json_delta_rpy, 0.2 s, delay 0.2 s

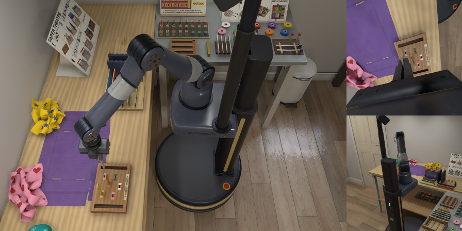R 447 355 176, 1 -1 -100, -100 -5 -1, 3. Base. Camera 104 876 1293, 4 -56 -83, -100 -7 0

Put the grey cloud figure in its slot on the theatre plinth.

{"arm": {"position": {"x": 0.2, "y": 2.4, "z": -8.1}, "grip": 0.00}}
